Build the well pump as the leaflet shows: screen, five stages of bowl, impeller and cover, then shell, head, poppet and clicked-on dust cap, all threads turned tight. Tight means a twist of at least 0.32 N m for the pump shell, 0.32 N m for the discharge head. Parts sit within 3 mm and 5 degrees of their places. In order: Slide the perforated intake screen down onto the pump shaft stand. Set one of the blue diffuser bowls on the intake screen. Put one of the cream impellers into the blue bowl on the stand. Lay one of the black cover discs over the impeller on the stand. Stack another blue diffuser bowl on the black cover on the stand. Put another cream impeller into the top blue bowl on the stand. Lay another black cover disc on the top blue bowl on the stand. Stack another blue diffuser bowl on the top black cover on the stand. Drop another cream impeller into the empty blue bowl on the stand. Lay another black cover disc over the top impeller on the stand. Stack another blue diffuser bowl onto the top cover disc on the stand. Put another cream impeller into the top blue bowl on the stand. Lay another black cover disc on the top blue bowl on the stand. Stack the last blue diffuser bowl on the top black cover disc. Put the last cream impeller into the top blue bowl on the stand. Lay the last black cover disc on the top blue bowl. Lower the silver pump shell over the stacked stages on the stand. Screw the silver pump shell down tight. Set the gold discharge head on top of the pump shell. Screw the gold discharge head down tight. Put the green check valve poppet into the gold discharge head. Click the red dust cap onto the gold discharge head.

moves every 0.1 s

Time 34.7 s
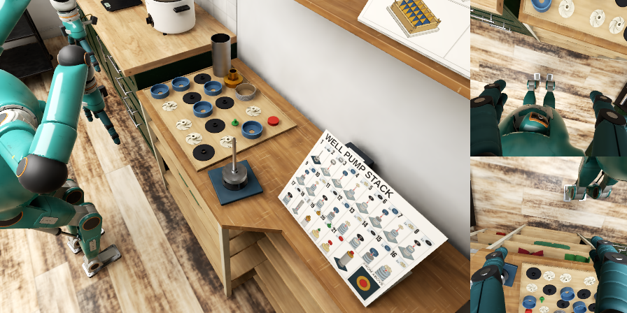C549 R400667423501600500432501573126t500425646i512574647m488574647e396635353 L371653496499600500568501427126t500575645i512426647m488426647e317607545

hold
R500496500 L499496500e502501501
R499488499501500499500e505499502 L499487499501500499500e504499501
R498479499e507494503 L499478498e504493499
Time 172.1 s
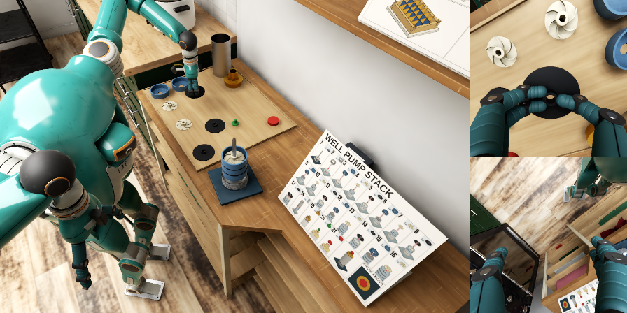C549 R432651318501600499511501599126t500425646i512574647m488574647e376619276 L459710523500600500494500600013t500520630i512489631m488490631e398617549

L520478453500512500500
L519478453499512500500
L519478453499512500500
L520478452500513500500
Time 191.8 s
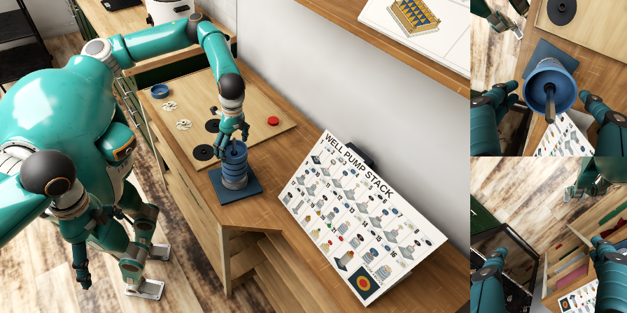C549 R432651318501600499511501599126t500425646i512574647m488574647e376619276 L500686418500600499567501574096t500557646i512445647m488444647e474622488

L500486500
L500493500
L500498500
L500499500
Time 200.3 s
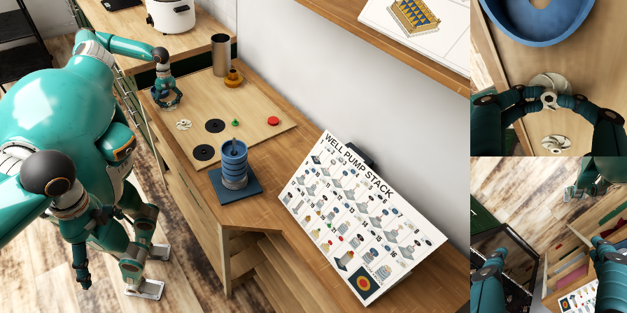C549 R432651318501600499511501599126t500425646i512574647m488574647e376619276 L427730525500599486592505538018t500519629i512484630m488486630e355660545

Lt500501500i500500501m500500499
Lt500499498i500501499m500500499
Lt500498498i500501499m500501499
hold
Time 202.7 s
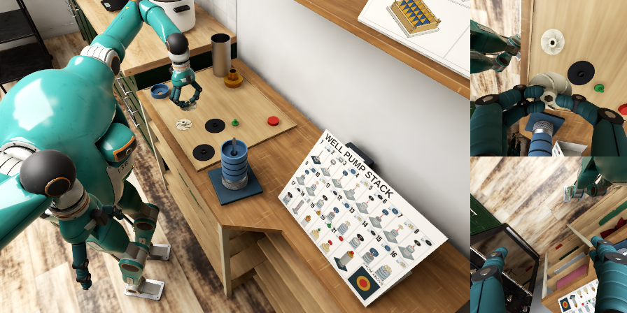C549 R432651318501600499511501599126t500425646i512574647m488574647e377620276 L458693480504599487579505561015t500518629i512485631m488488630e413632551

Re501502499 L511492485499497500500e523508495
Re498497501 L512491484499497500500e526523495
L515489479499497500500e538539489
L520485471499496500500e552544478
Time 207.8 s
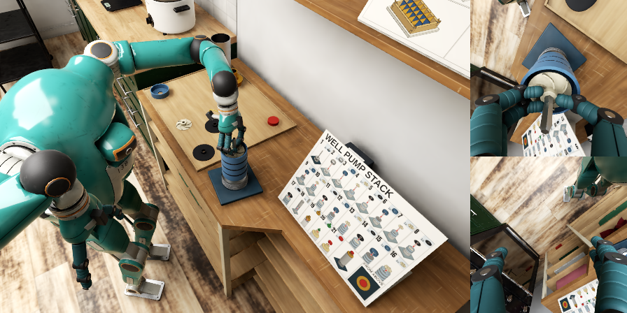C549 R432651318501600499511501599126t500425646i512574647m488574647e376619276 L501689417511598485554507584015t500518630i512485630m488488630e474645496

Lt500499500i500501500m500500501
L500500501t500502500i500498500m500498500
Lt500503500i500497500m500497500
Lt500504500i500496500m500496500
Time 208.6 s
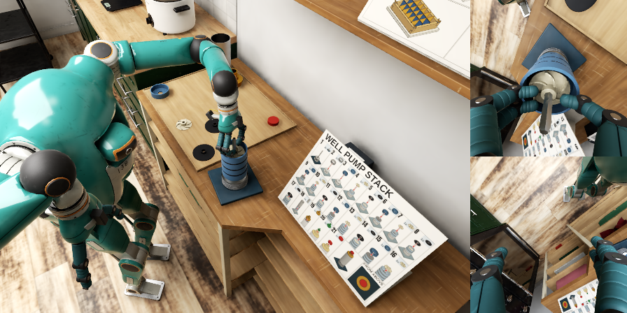C549 R432651318501600499511501599126t500425646i512574647m488574647e376619276 L501689418511598485554507584030t500525630i512478631m488478630e474645496

Lt500499500m500499500
L500497500
L500492500
L500487501
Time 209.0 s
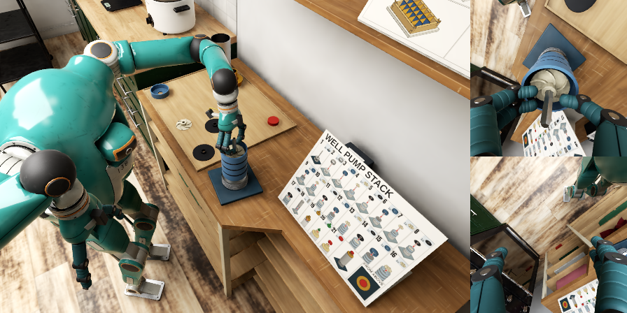C549 R432651318501600499511501599126t500425646i512574647m488574647e376619276 L501687418511598485554507584030t500524630i512477631m488477631e474644496

L501484501
L501486501
L500492500
hold
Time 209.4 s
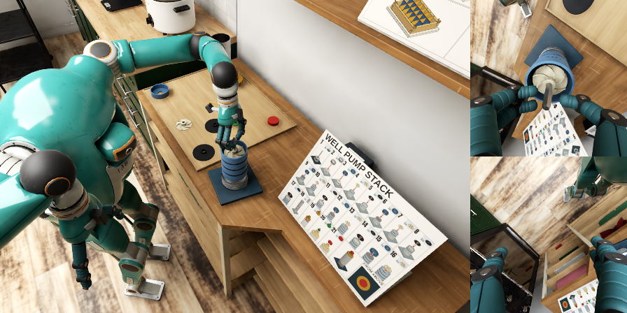C549 R432651318501600499511501599126t500425646i512574647m488574647e376619276 L501682418511598485554507584030t500524630i512477631m488477631e474641496

hold
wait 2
L500492500t500502500i500498500m500498500
L500483501
L500469502m500499500
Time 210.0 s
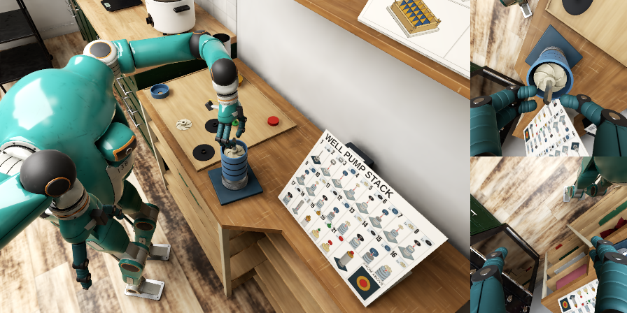C549 R432651318501600499511501599126t500425646i512574647m488574647e376619276 L501678418511598485554507584032t500525630i512476631m488476631e474639496

L498462505501500501500
L493473520502498501500
L488494536502496502500
L486515544502495502500
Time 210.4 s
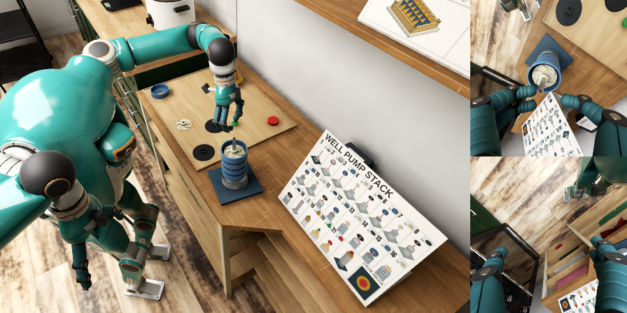C549 R432651318501600499511500599126t500425646i512574647m488574647e376619276 L499668426510599487551506586033t500525630i512476631m488476631e472634501

L486525544502496502500
L486530544503496502500
L486530543503496503500
L486530543502495503500
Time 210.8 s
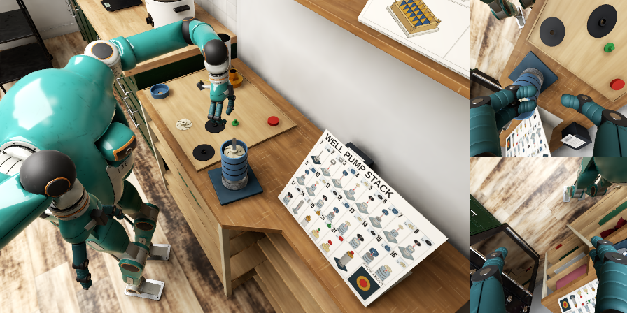C549 R432651318501600499511500599126t500425646i512574647m488574647e376619276 L493680445508599491546504589033t500526630i512476631m488476631e463639518

L486530543502495502500
L486530544503496502500
L486530544503496503500
L486530544502495502500
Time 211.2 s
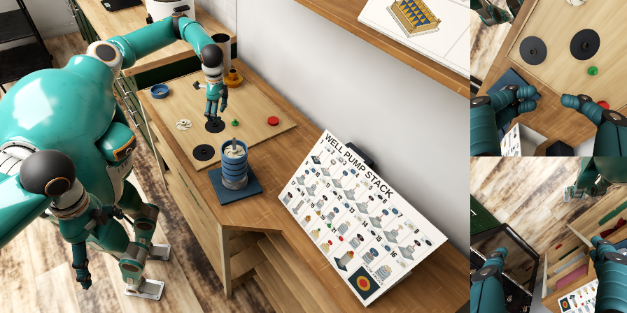C549 R432651318501600499511500599126t500425646i512574647m488574647e376619276 L487693464505600495540502592033t500526630i512476631m488476631e450640533

L486530544502495502500
L486530544502496502500
L486531543502496503500
L487534539502496502500
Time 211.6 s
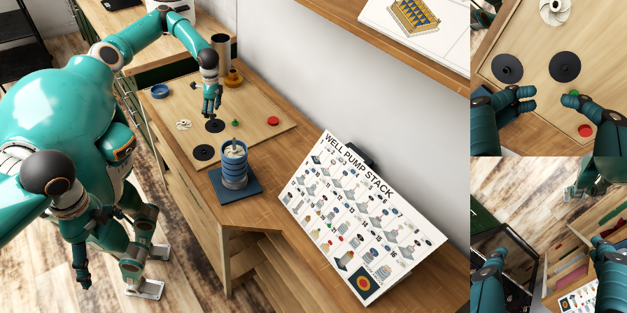C549 R432651318501600499511500599126t500425646i512574647m488574647e376619276 L482704481502600498534501594033t500526630i512476631m488476631e435638543

L490536533502496502500
L494532520
L498525508
L499515501e502503499
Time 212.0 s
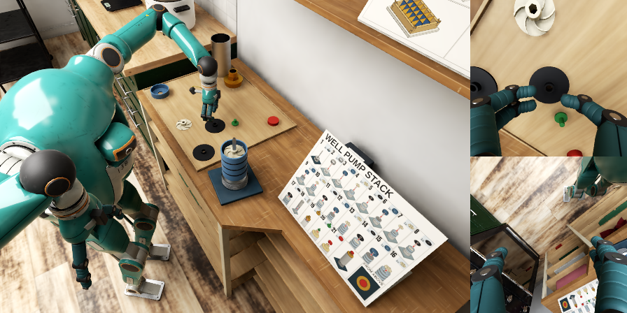C549 R432651318501600499511501599126t500425646i512574647m488574647e376619276 L478718493500600500530500595033t500526630i512476631m488476631e430639546

L499506500
hold
L500501500
hold
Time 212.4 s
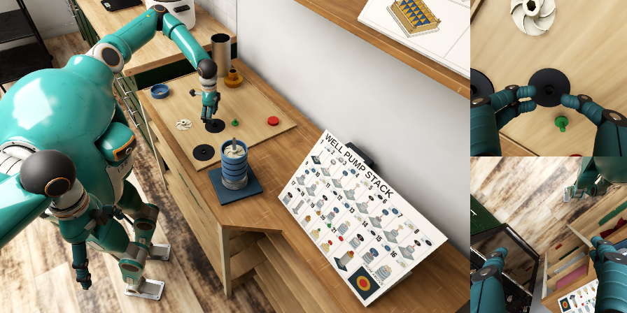C549 R432651318501600499511501599126t500425646i512574647m488574647e376619276 L478721493500600500530500595033t500526630i512476631m488476631e431639546

hold
hold
L502504499
L504510499
L505517499
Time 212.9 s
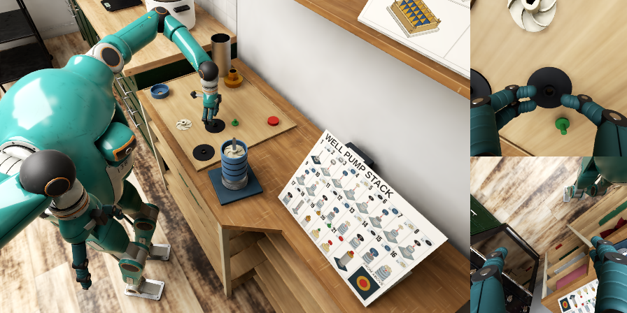C549 R432651318501600499511501599126t500425646i512574647m488574647e376619276 L479724492500600500530500595033t500526630i512476631m488476631e431641545

L506521499
L504520499
L502516500
L500509500
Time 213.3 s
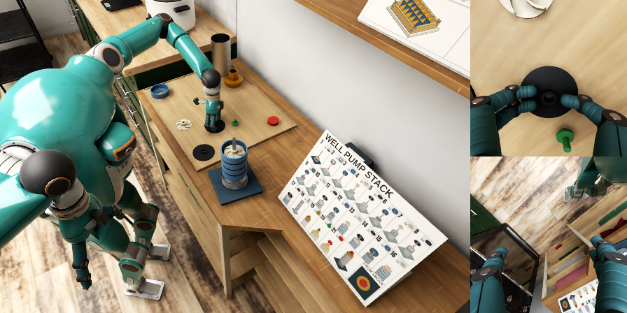C549 R432651318501600499511501599126t500425646i512574647m488574647e376619276 L480732492500600500530500595033t500525630i512476631m488476631e434646544

hold
hold
L500501500
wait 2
Lt500495500i500504500m500504500
Lt500494500i500505500m500505500
Lm500505500
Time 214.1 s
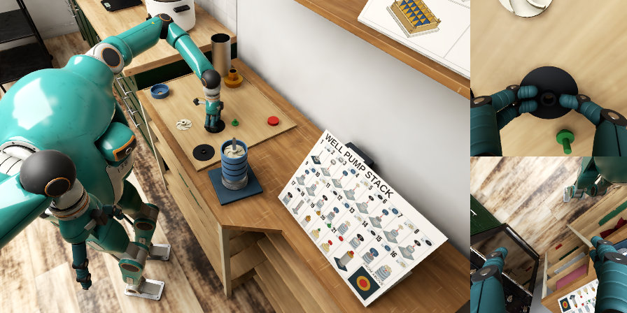C549 R432651318501600499511501599126t500425646i512574647m488574647e376619276 L480732492500600500530500595027t500522629i512478630m488478630e434647544

Li500499500m500505500
Lt500498500m500505500
Lm500505500
Lt500498500m500505500
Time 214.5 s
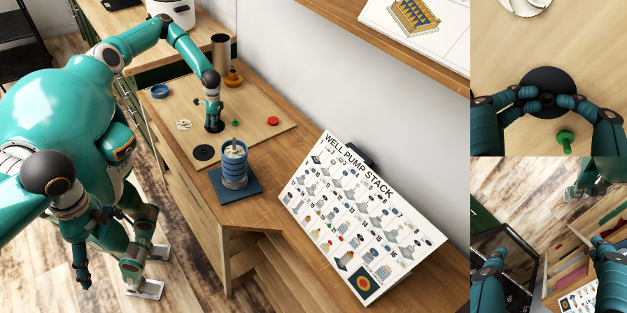C549 R432651318501600499511501599126t500425646i512574647m488574647e376619276 L480732492500600500530500595021t500519629i512478630m488484630e434647544

Lt500497500m500505500
L500501500t500497500m500499500
Lt500501500m500501500
Lt500500499i500502500m500502499
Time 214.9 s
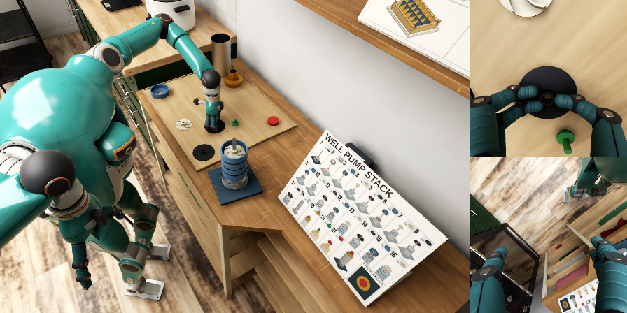C549 R432651318501600499511501599126t500425646i512574647m488574647e376619276 L480732492500600500530500595019t500517629i512477630m488485631e434647544

Lt500499499m500504499
L500500500m500503499
L500496500i500502500
L500490500t500498499
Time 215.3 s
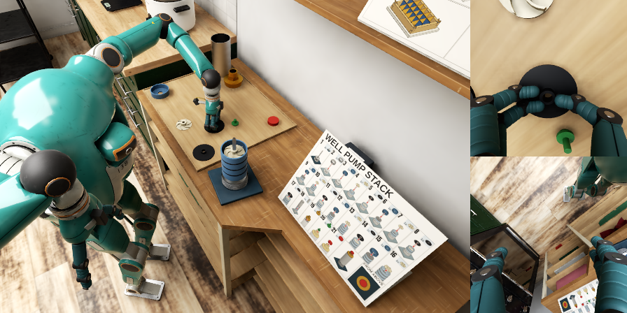C549 R432651318501600499511501599126t500425646i512574647m488574647e376619276 L480731492500600500530500595017t500517629i512479630m488487630e434647544

L500480500
L501472499t500498500i500501500m500502500
L503464490500502500500t500499502i500503501m500502501
L506460479500505500500t500497502i500504501m500504501
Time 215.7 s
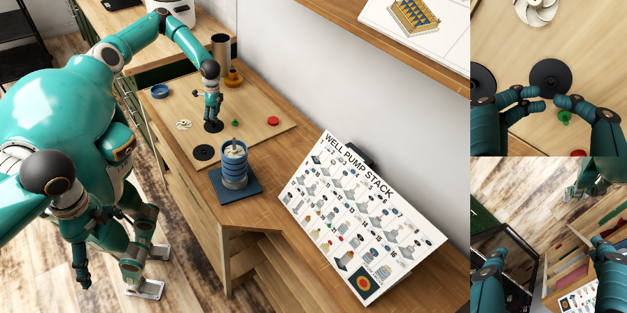C549 R432651318501600499511501599126t500425646i512574647m488574647e376619276 L481718489500600500532500595013t500515629i512482630m488489630e433641544

L509459468500507500500t500497501i500504501m500504501
L511462462500508500500t500496500i500505500m500505500
L510470465500508501500t500496500i500505500m500505500
L505484481t500496500i500505500
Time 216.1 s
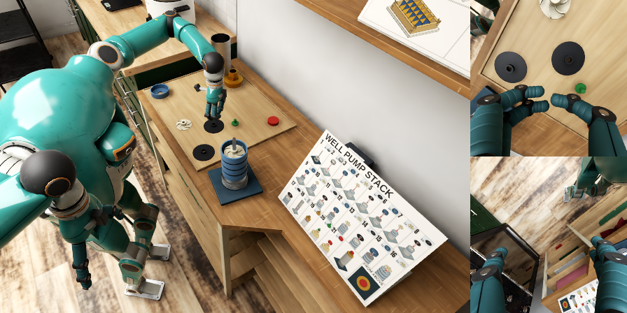C549 R432651318501600499511501599126t500425646i512574647m488574647e376619276 L485703475500600500542500591003t500511630i512487631m488495631e443642538

L501496495500501500500t500496500i500505500m500502500
Lt500496500i500505500
L500500500t500498500i500503500m500497500
L499502502t500510500i500492500m500487500
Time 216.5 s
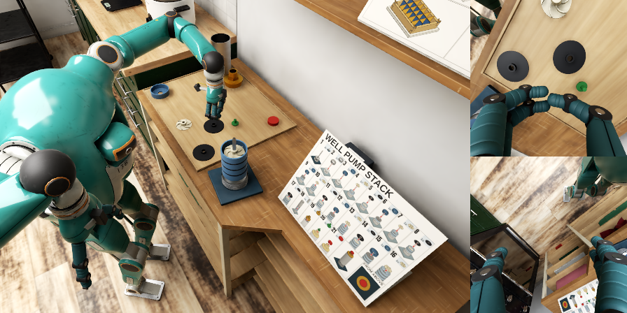C549 R432651318501600499511501599126t500425646i512574647m488574647e376619276 L485703475500600500542500591000t500507630i512492631m488495631e444642537

L497506505500499500500t500518500i500485500m500481500
L494514513500497500500t500517500i500485500m500483500
L490522520500495500500
L488528525500494500500
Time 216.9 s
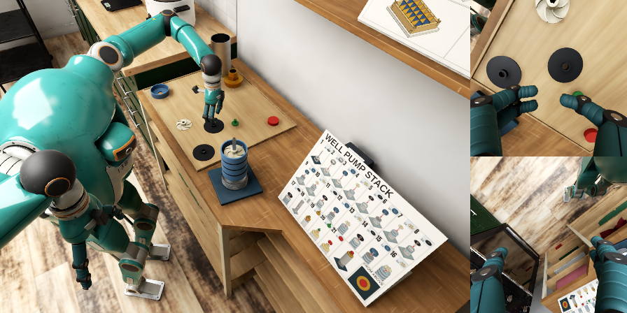C549 R432651318501600499511501599126t500425646i512574647m488574647e376619276 L482710481500600500537500593031t500525630i512477631m488477631e440642540

L486530527500494500500
L488526524500494500500
L491519518500496500500
L495512511500498500500
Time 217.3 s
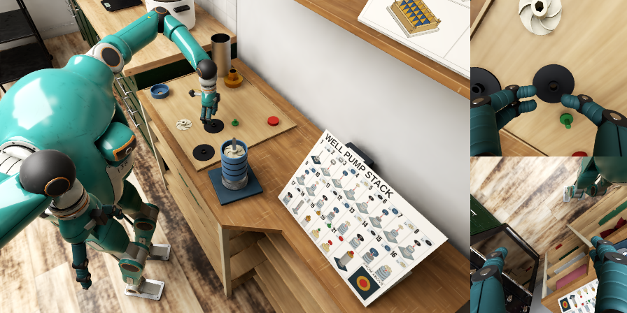C549 R432651318501600499511501599126t500425646i512574647m488574647e376619276 L477720490500600500531500595033t500526630i512476631m488476631e432641545

L498505504500499500500
L500501501
hold
L500500501
hold
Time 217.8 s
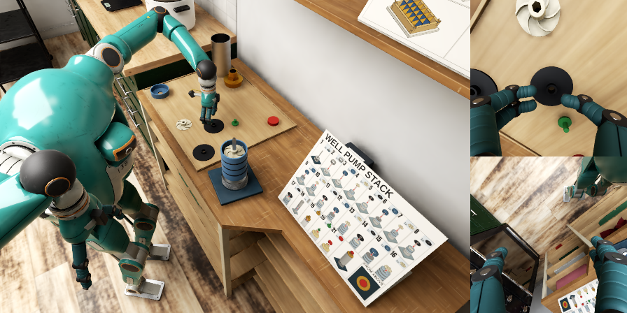C549 R432651318501600499511501599126t500425646i512574647m488574647e376619276 L477721491500600500530500595033t500526630i512476631m488476631e431641545

hold
L500501500
L501505500
L503510501
L505516502
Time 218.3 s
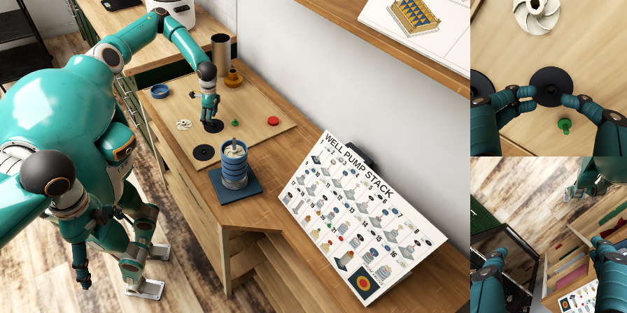C549 R432651318501600499511501599126t500425646i512574647m488574647e376619276 L478723491500600500530500595033t500526630i512476631m488476631e431642545

L505521502
L503521502
L501516501
L500508500
